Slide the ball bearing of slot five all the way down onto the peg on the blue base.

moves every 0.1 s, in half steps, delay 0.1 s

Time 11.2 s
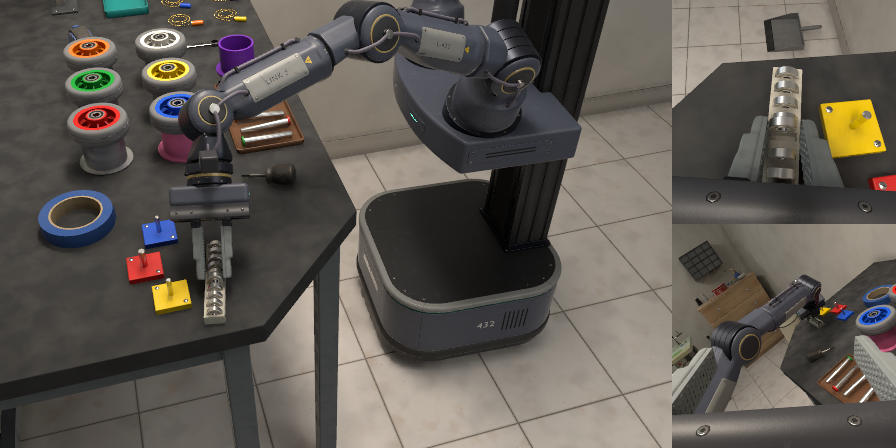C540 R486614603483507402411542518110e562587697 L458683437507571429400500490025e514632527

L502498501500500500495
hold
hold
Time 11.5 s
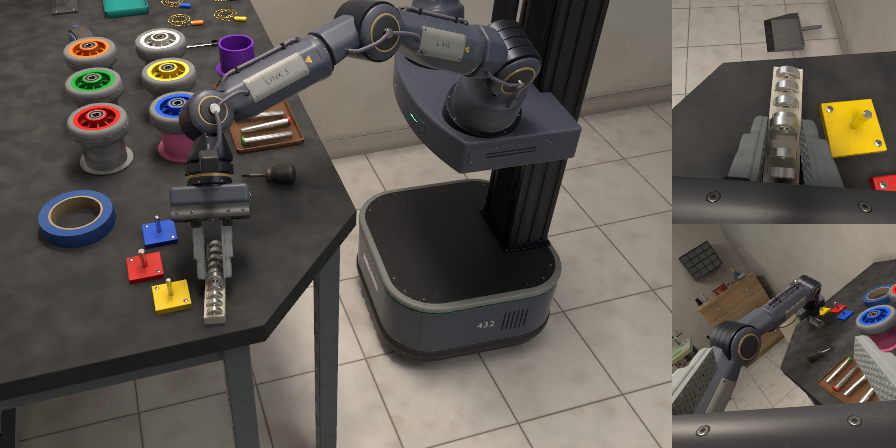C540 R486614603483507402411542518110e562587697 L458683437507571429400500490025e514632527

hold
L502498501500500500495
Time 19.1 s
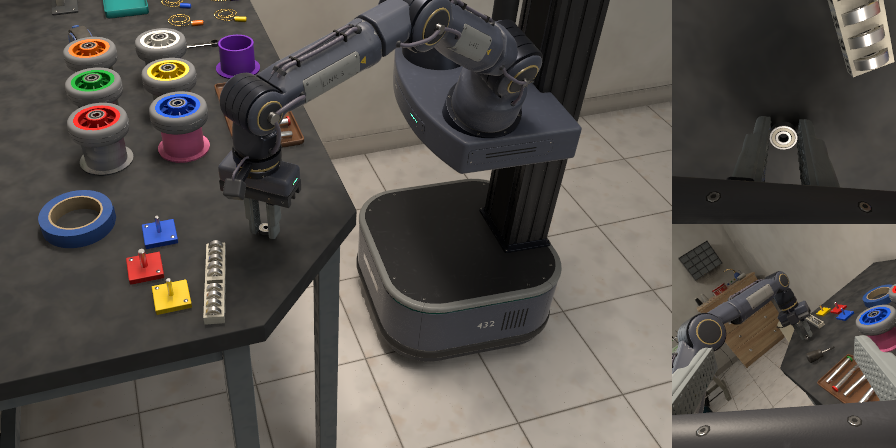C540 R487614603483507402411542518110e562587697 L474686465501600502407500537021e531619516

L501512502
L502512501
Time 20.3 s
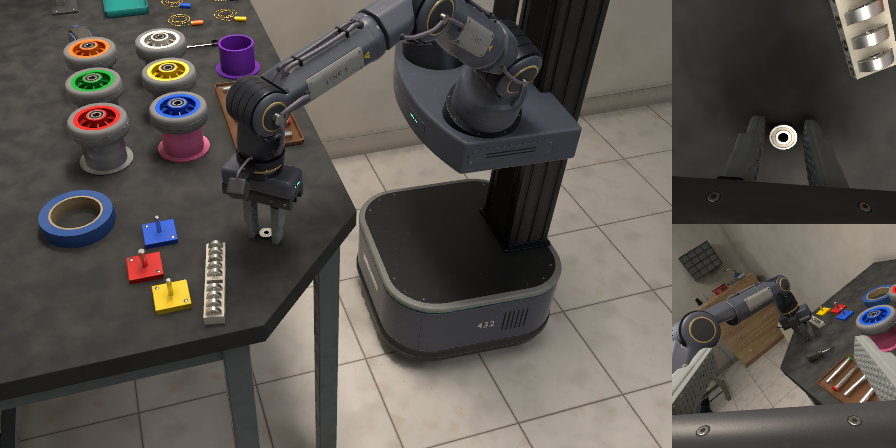C540 R487614603483507402411542518110e562587697 L474689465498600495407500537030e533615518

L501488498467500513500e521450542
L501488498466500515500e521456542
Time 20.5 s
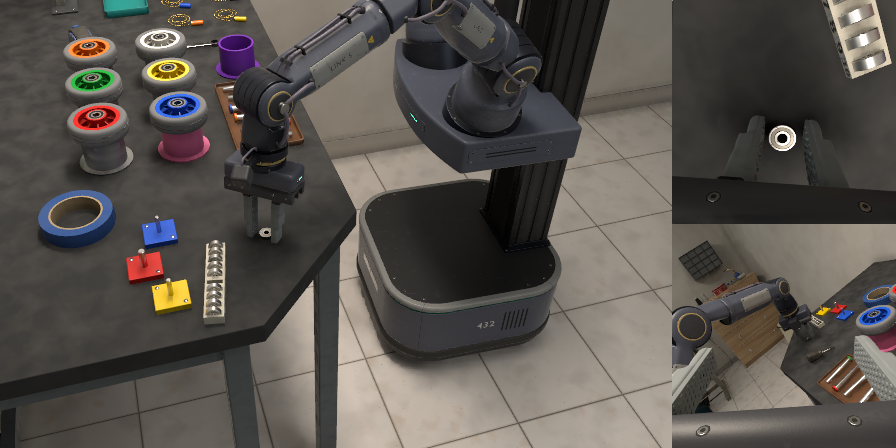C540 R486614603483507402411542518110e562586697 L473688465494599484407501537030e535609523

L500490500466500515500
L502492501465500515500
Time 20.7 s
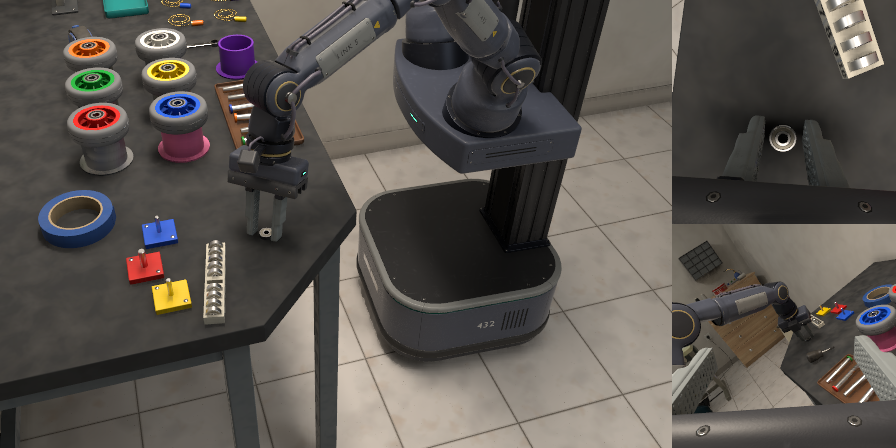C540 R487614603483507402411542518110e562587697 L473687464489595472407500537030e537604527

L502494501465500513500
L501496502467500513500
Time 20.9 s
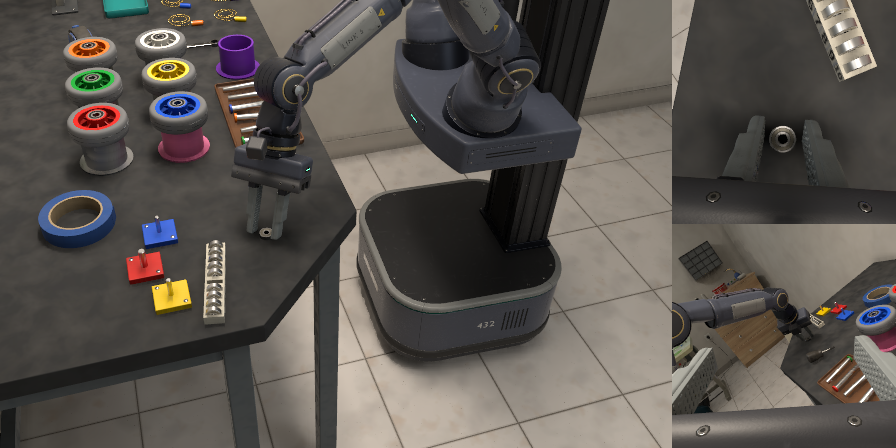C540 R487614603483507402411542518110e562587697 L473686464484590460407500537030e539601532

L501496502467500513500
L501496502469500512500
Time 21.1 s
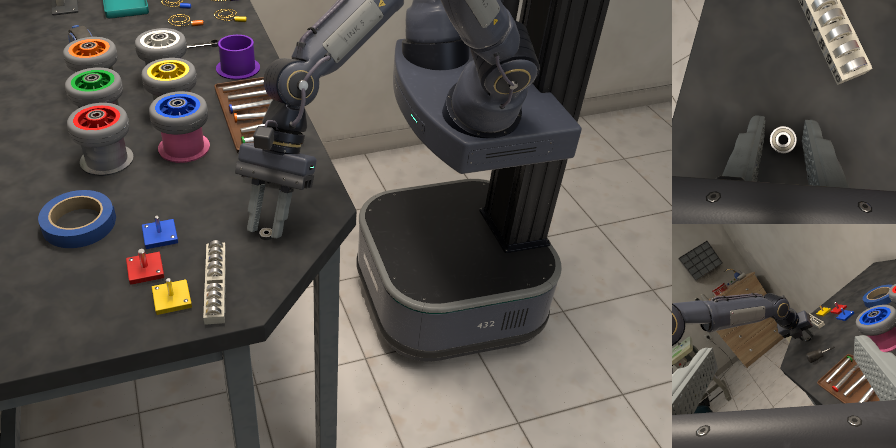C540 R487614603483507402411542518110e562587697 L473686464481586452407500537030e538598537

L501496504476500510500
L501496502483500508500
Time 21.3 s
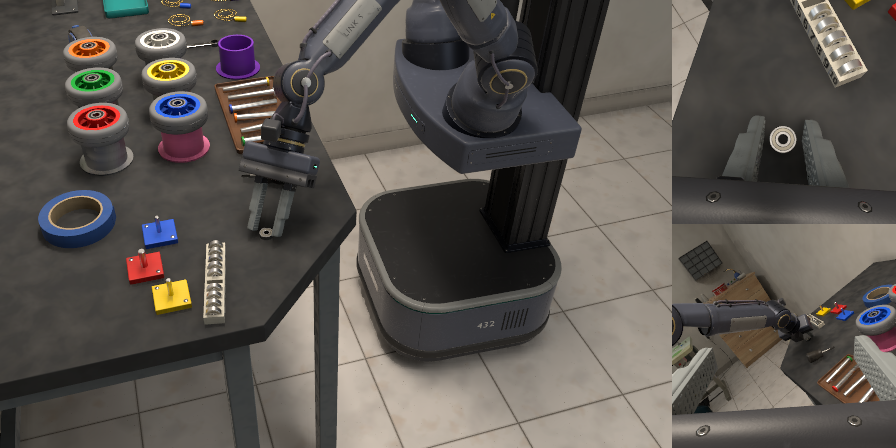C540 R487614603483507402411542518110e562587697 L473686464477579443407500537030e536598543

L502496501488500505500
L502498501
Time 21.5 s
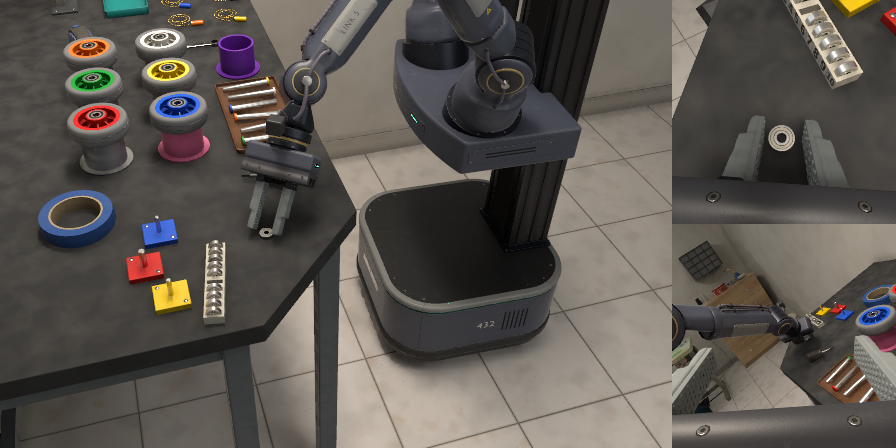C540 R486614603483507402411542518110e562587697 L473686465474572436407500537030e533598548

hold
hold
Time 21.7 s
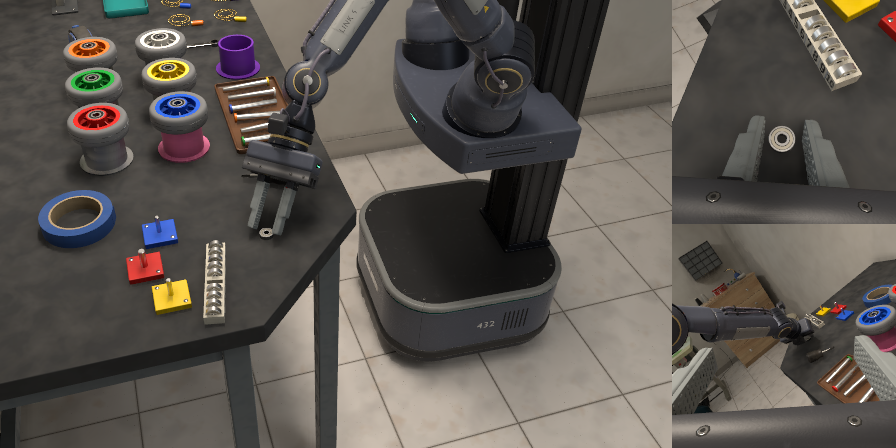C540 R486614603483507402411542518110e562587697 L473685465473570434407500537030e532598550

hold
L502504499
L502508499
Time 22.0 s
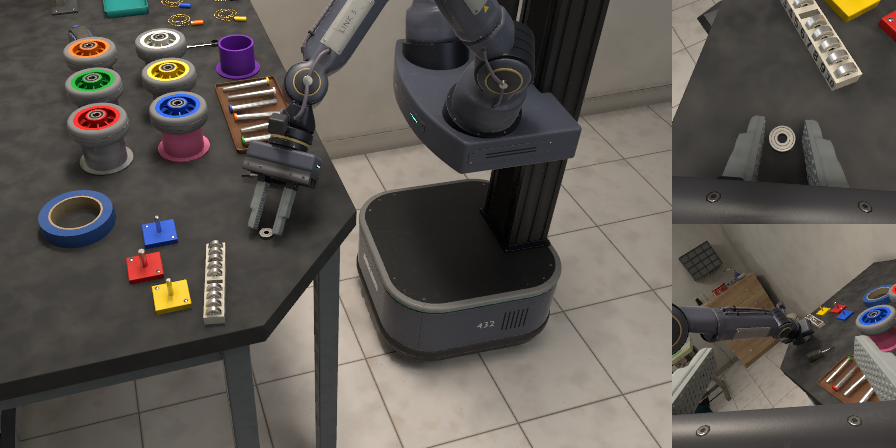C540 R486614603483507402411542518110e562587697 L473685465474570434407500537030e532598551

L502508499
hold
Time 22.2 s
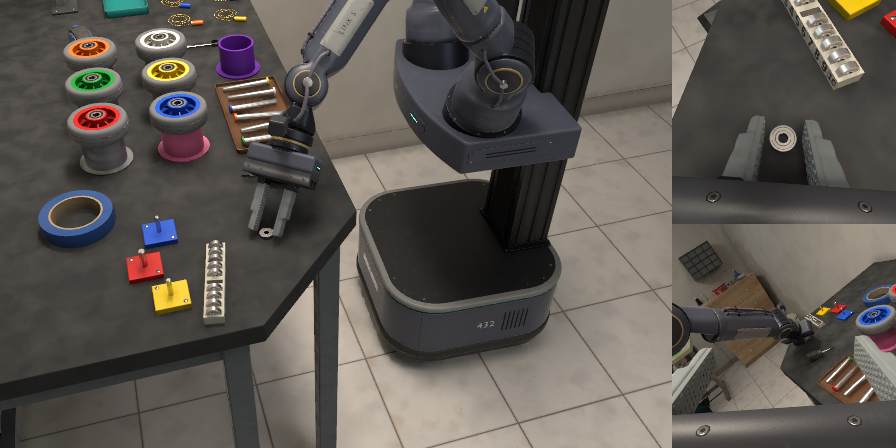C540 R486614603483507402411542518110e562587697 L474686465474570434407500537030e531599550

hold
L502500501500500500495
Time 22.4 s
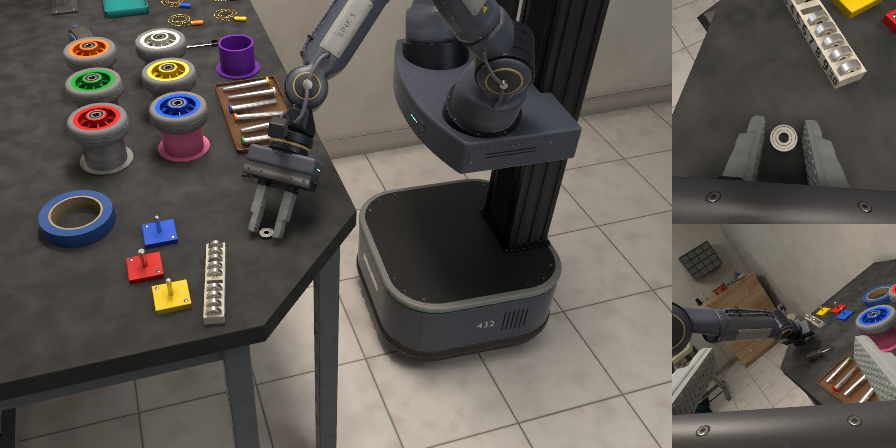C540 R486614603483507402411542518110e562587697 L474687464474570434407500537030e531599550

hold
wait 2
L500500500500500500495
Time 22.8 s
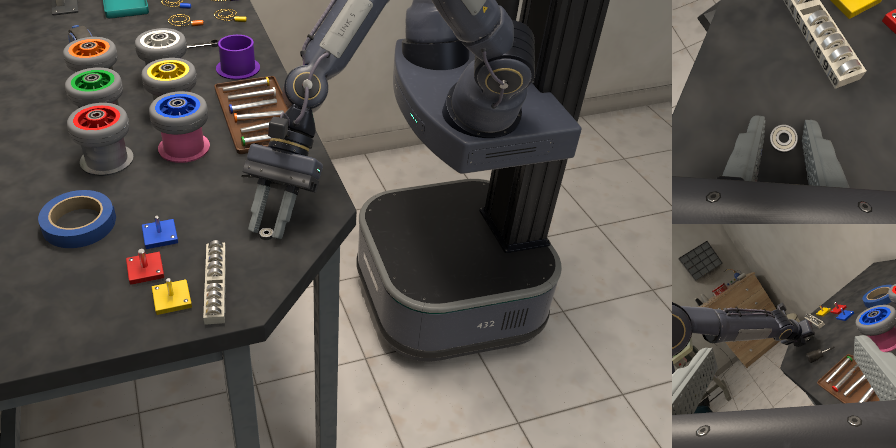C540 R486614603483507402411542518110e562587697 L474687464474570434407500537028e531599550

L500500500500500500495
L500500500500500500495
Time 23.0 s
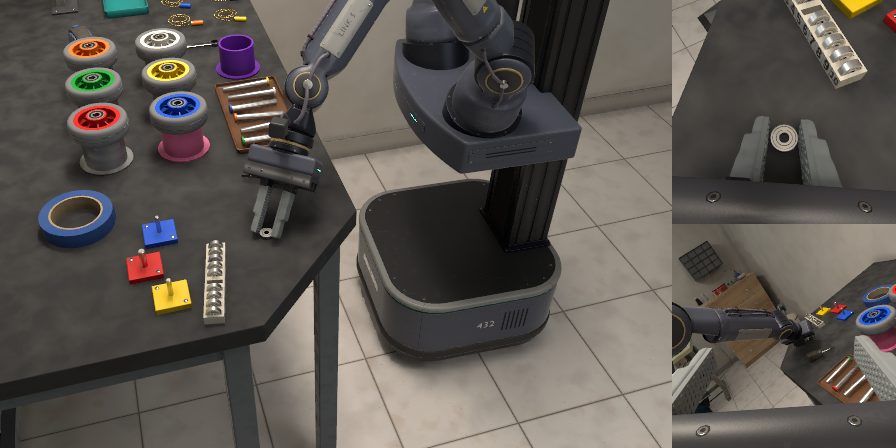C540 R487614603483507402411542518110e562587697 L474687464474570434407500537023e531599550

hold
L502498501
L502492501500500500495
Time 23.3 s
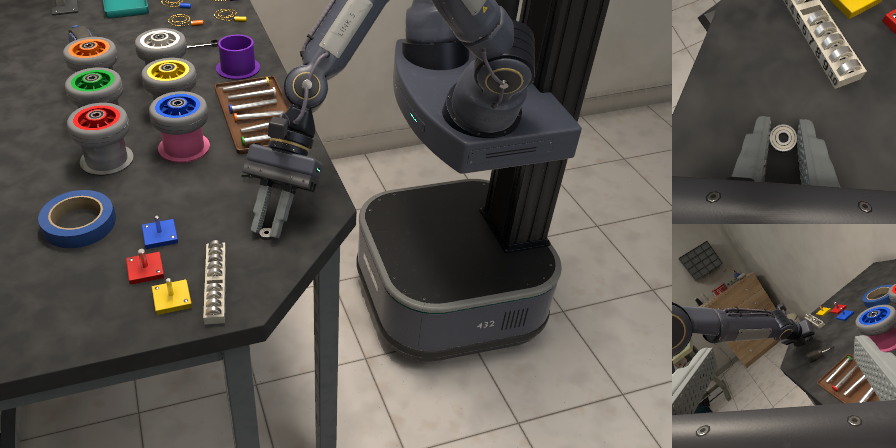C540 R486614603483507402411542518110e562587697 L474687464474570434407500537021e531599550

L500482500
L494456500
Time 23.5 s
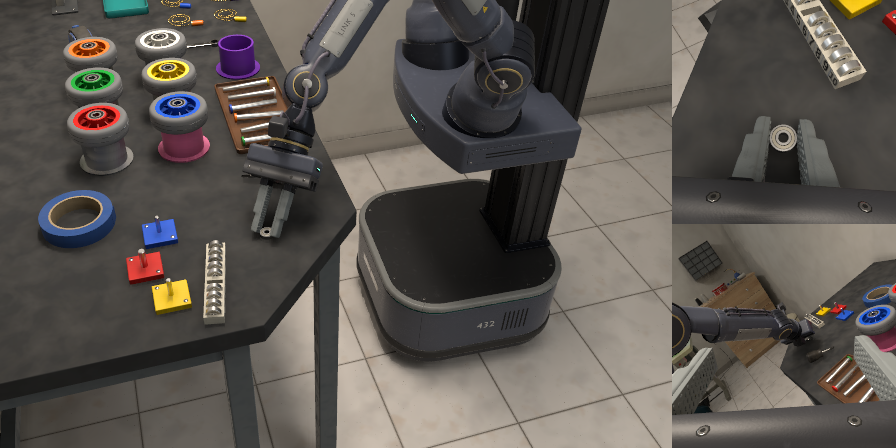C540 R486614603483507402411543518110e562587697 L474686464474570434407500537021e531599550

L481434501
L454428501
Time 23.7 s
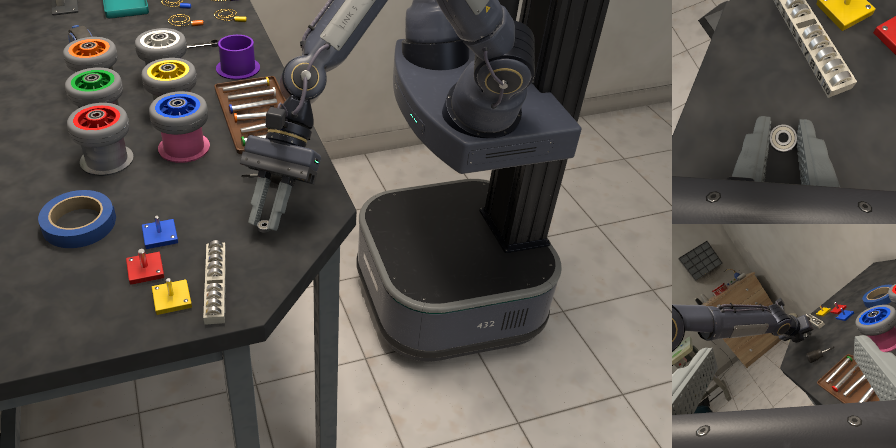C540 R486614603483507402411542518110e562587697 L473683464474570434407500537021e533597550

L425436499
L402454499
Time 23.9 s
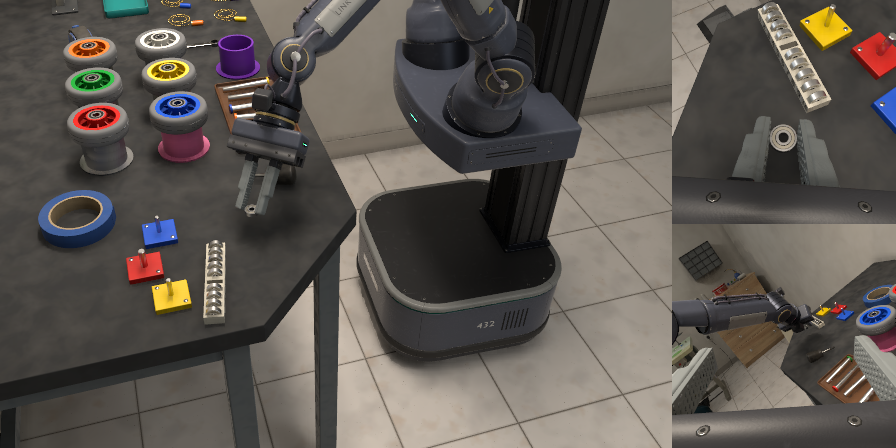C540 R487614603483507402411542518110e562587697 L466673464474570434407500537021e536596548

L394474499
L388492499
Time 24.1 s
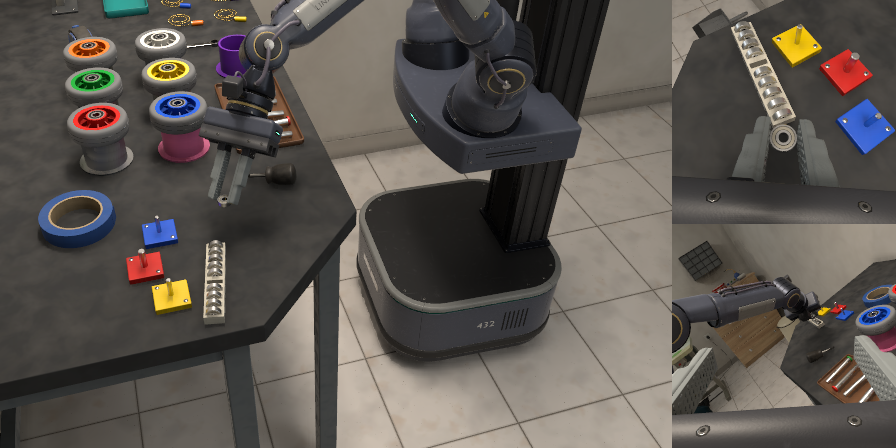C540 R486614603483507402411542518110e562587697 L456669464474571434407500537021e532599546

L394506500e425580485
L412522502e435580487
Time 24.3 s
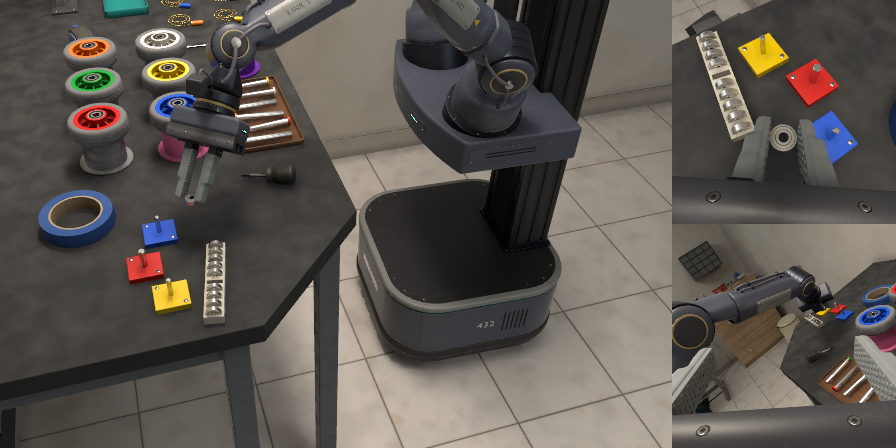C540 R486614603483507402411542518110e562587697 L444669464475571434407500536021e525606544

L437532501e451568488
L467526499e473542492
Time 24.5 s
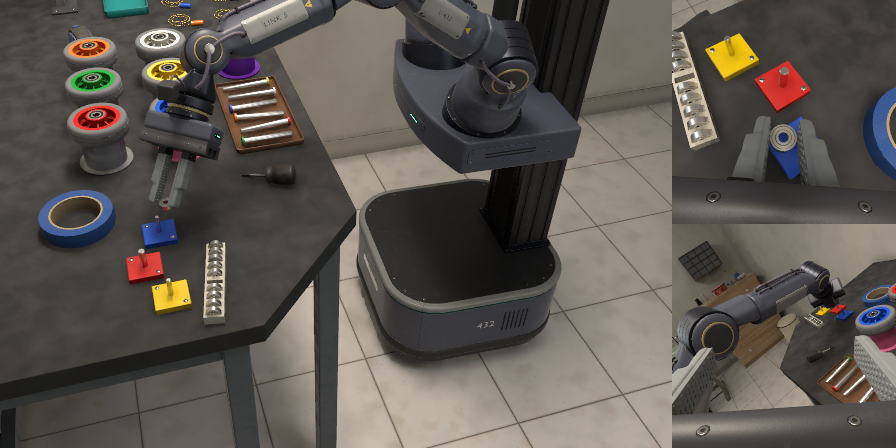C540 R486614603483507402411543518110e562587697 L435673464475571434407501536021e518615542

L489514501
L500504500
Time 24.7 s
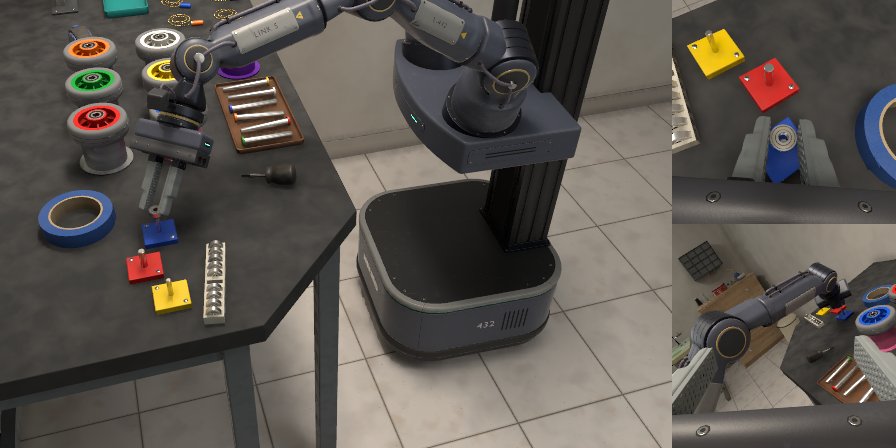C540 R486614603483507402411542518110e562587697 L432675464474571434407500537021e515620541

L502500501
hold
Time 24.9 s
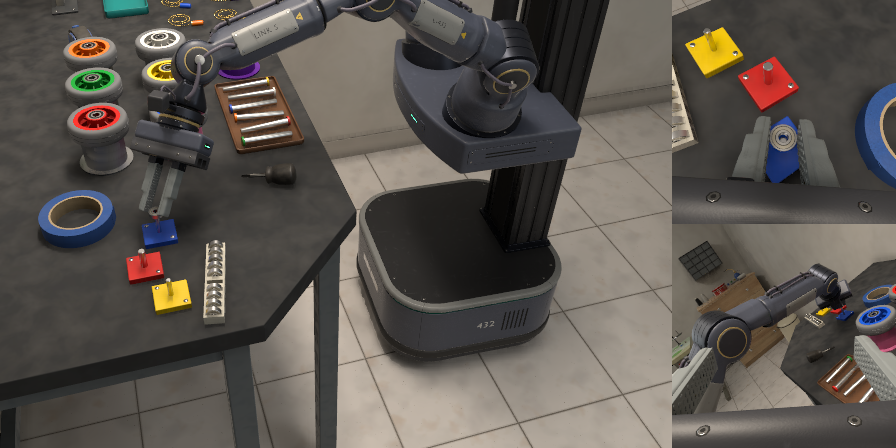C540 R487614603483507402411542518110e562587697 L432676464474570434407500537021e514620541

hold
L502500501
L501502502
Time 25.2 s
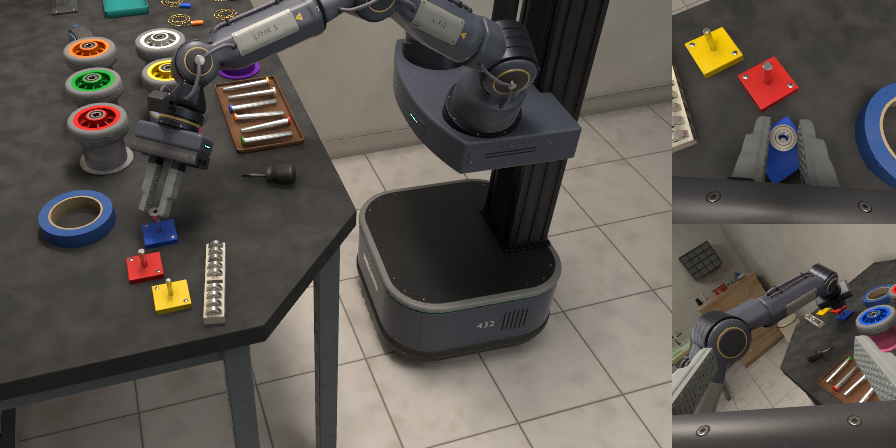C540 R486614603483507402411542518110e562587697 L432676464474570434407500537021e514620541

L501506502
L502506501
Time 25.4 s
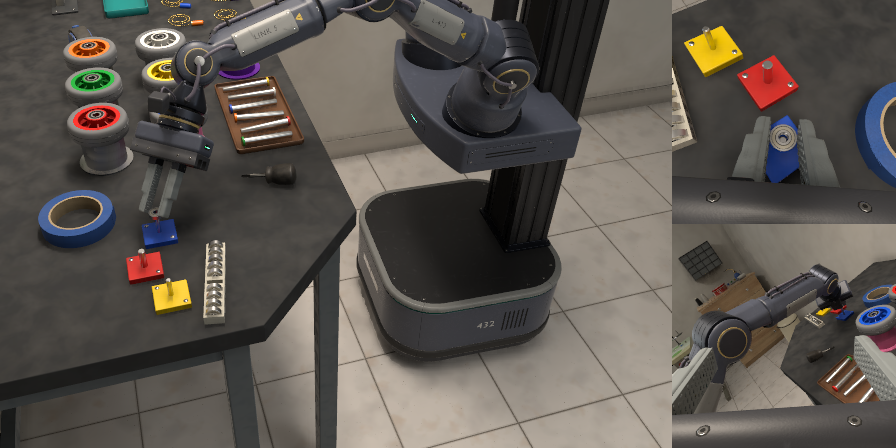C540 R486614603483507402411542518110e562587697 L432676464474570434407500537021e514620541

L502506501
L502506501
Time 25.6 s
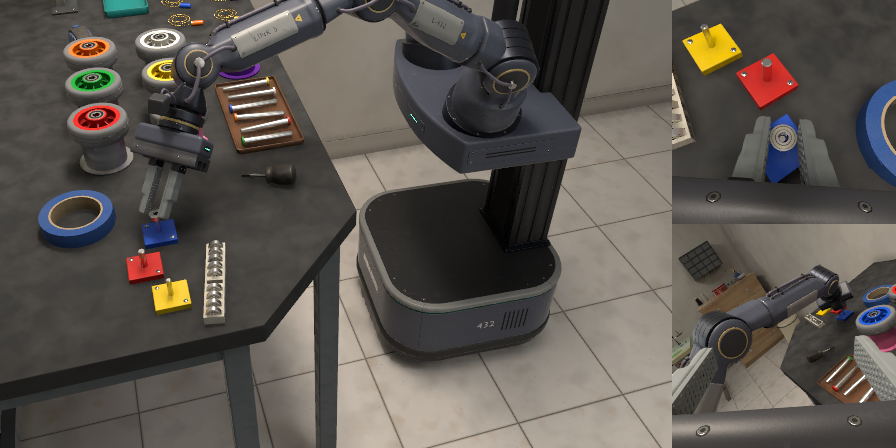C540 R486614603483507402411542518110e562587697 L432677464474570434407500537021e514621542

L502510501
L502514501
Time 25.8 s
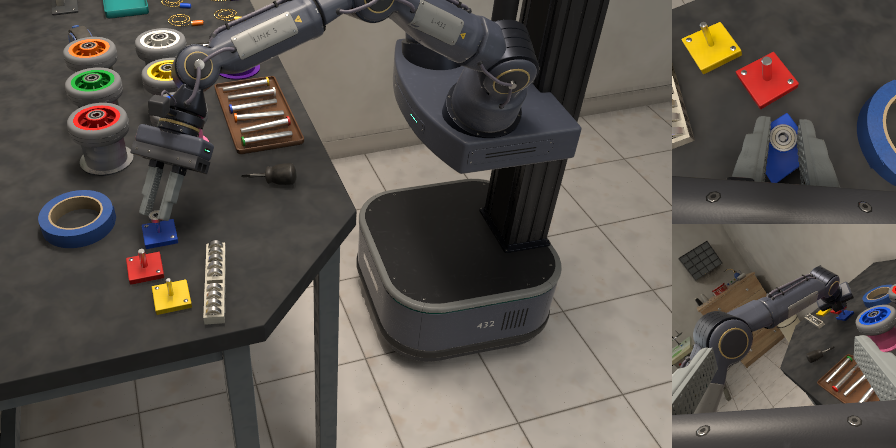C540 R486614603483507402411542518110e562587697 L432678464474570434407500537021e514621542

L502516501
L502516501
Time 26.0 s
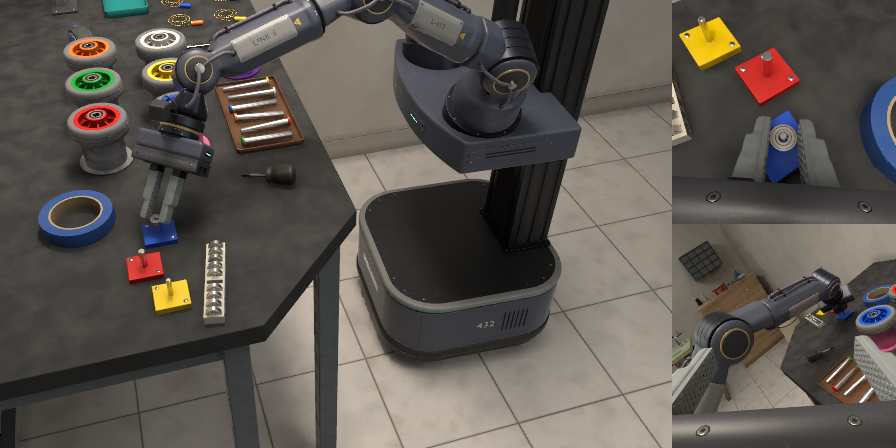C540 R486614603483507402411542518110e562587697 L432680464474570434407500537021e514621542

L502516501
L502516501
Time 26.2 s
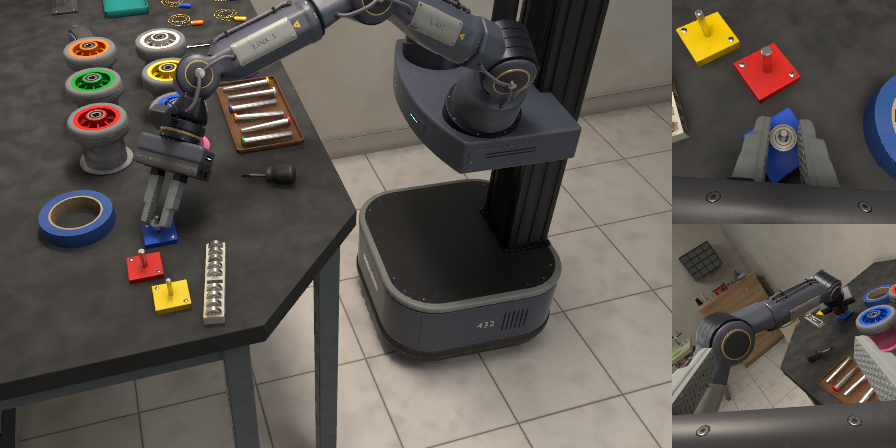C540 R486614603483507402411542518110e562587697 L432682464474570434407500537021e513622542

L502514501
L502508501
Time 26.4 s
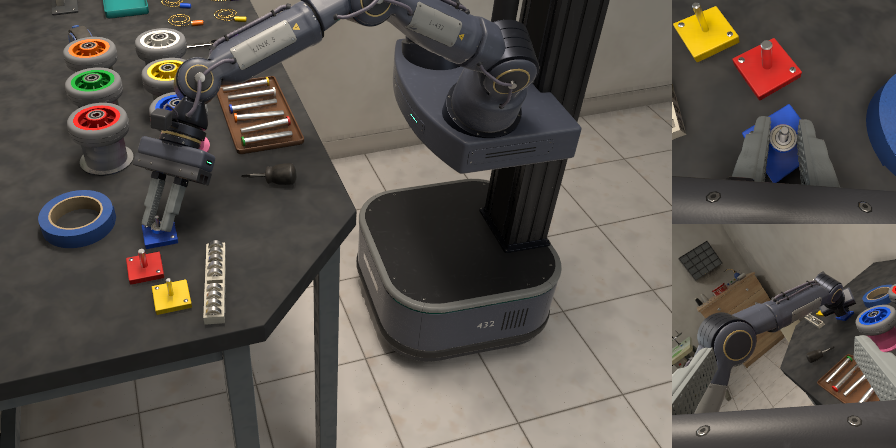C540 R486614603483507402411542518110e562587697 L432684464474570434407500537021e513623542

L502504501
hold
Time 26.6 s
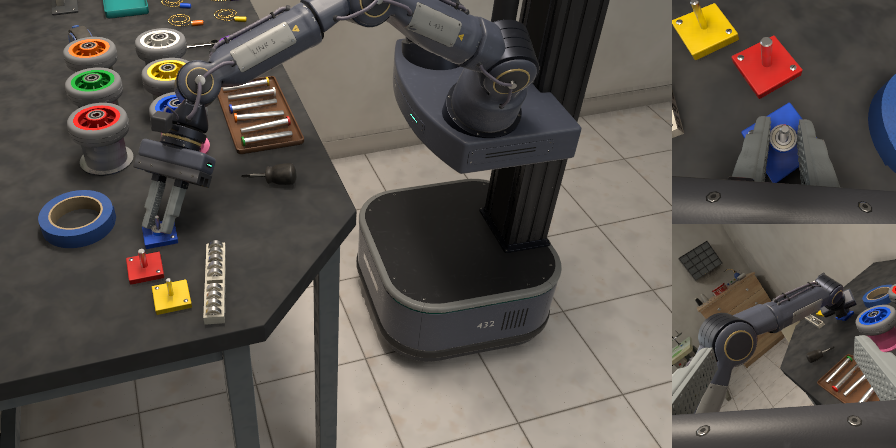C540 R486614603483507402411542518110e562587697 L432684464474570434407500537021e513623542

hold
L502500501502500499510
L502500501502500499509
